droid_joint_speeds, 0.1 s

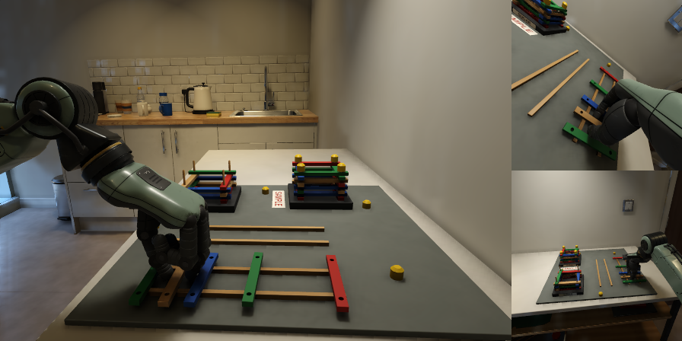R joints -7 -9 125 -8 -79 12, 499 41 29, 0 0 -100, 99 -11 0, 6, tips 20 39 148, 21 74 150, 8 53 90, -13 48 80. Torso joints 690. Base. Camera 605 -366 284, 2 96 -26, 100 -3 -2

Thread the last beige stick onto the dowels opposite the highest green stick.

[0.00, 0.00, 0.00, 0.00, 0.00, 0.00, 0.94, 0.000, 0.000, 0.000, 0.001, -0.010, 0.003, 0.000, 0.000, 0.000, 0.000, 0.000, 0.000, 0.000, 0.000, 0.000, 0.00]
